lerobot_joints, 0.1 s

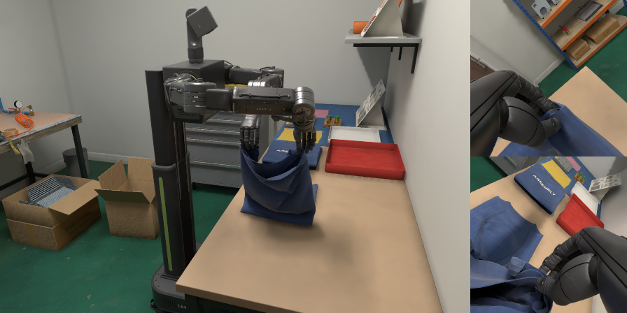R joints 102 56 -105 72 133 -79 -80, 541 -310 1097, 0 -2 -100, -1 100 -2, 1, tips 13 35 103, 18 49 105, 3 49 105, -11 42 102, -24 44 92. L joints 90 -16 -88 76 87 -50 4, 363 -310 1098, 0 -9 -100, -1 100 -9, 0, tips 14 -39 102, 18 -50 105, 3 -46 104, -11 -43 102, -24 -45 92. Torso joints 795. Base. Camera 683 -1361 1496, -30 88 -37, 95 32 -2
{"right_j1.pos": 102.1, "right_j2.pos": 55.8, "right_j3.pos": -105.2, "right_j4.pos": 72.0, "right_j5.pos": 133.0, "right_j6.pos": -79.3, "right_j7.pos": -79.7, "right_grip.pos": 1, "right_thumb_x.pos": 13.4, "right_thumb_y.pos": 35.1, "right_thumb_z.pos": 102.9, "right_index_x.pos": 17.6, "right_index_y.pos": 48.8, "right_index_z.pos": 105.4, "right_middle_x.pos": 3.1, "right_middle_y.pos": 48.7, "right_middle_z.pos": 105.4, "right_ring_x.pos": -10.8, "right_ring_y.pos": 42.3, "right_ring_z.pos": 102.0, "right_little_x.pos": -23.5, "right_little_y.pos": 43.8, "right_little_z.pos": 91.8, "left_j1.pos": 89.9, "left_j2.pos": -16.4, "left_j3.pos": -87.6, "left_j4.pos": 76.4, "left_j5.pos": 86.6, "left_j6.pos": -50.4, "left_j7.pos": 4.0, "left_grip.pos": 0, "left_thumb_x.pos": 13.8, "left_thumb_y.pos": -38.7, "left_thumb_z.pos": 101.7, "left_index_x.pos": 17.9, "left_index_y.pos": -49.6, "left_index_z.pos": 105.3, "left_middle_x.pos": 3.3, "left_middle_y.pos": -46.3, "left_middle_z.pos": 104.0, "left_ring_x.pos": -10.8, "left_ring_y.pos": -43.3, "left_ring_z.pos": 102.2, "left_little_x.pos": -23.6, "left_little_y.pos": -45.2, "left_little_z.pos": 91.8, "t1.pos": 794.6, "forward.pos": 0.0, "left.pos": 0.0, "turn_left.pos": 0.0}

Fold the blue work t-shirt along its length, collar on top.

{"right_j1.pos": 100.6, "right_j2.pos": 56.6, "right_j3.pos": -104.8, "right_j4.pos": 68.9, "right_j5.pos": 134.0, "right_j6.pos": -80.8, "right_j7.pos": -83.3, "right_grip.pos": 0, "right_thumb_x.pos": 15.2, "right_thumb_y.pos": 54.1, "right_thumb_z.pos": 93.8, "right_index_x.pos": 16.6, "right_index_y.pos": 35.5, "right_index_z.pos": 100.5, "right_middle_x.pos": 3.6, "right_middle_y.pos": 41.8, "right_middle_z.pos": 102.2, "right_ring_x.pos": -10.8, "right_ring_y.pos": 42.5, "right_ring_z.pos": 101.9, "right_little_x.pos": -23.4, "right_little_y.pos": 43.8, "right_little_z.pos": 91.8, "left_j1.pos": 89.6, "left_j2.pos": -20.4, "left_j3.pos": -88.4, "left_j4.pos": 70.8, "left_j5.pos": 87.4, "left_j6.pos": -49.7, "left_j7.pos": 2.2, "left_grip.pos": 0, "left_thumb_x.pos": 15.7, "left_thumb_y.pos": -53.2, "left_thumb_z.pos": 94.6, "left_index_x.pos": 16.9, "left_index_y.pos": -36.3, "left_index_z.pos": 100.1, "left_middle_x.pos": 3.7, "left_middle_y.pos": -42.8, "left_middle_z.pos": 102.0, "left_ring_x.pos": -10.7, "left_ring_y.pos": -43.7, "left_ring_z.pos": 102.0, "left_little_x.pos": -23.5, "left_little_y.pos": -45.2, "left_little_z.pos": 91.8, "t1.pos": 794.2, "forward.pos": 0.1, "left.pos": 0.0, "turn_left.pos": 0.0}
